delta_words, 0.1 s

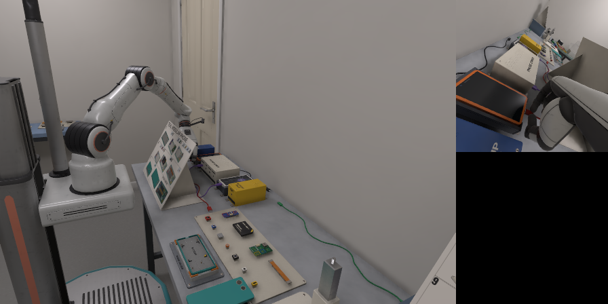R -181 560 1397, 1 100 -3, 31 -3 -95, 0, tips 22 53 154, 26 80 157, 9 64 89, -15 61 79, -31 59 72. Base. Camera 590, 1 33 94, 100 -4 0

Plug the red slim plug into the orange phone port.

R right 5 up 1 away 4 cw 1 open 1t505522488i505478486m500500500r500500499l500500501 B500500500
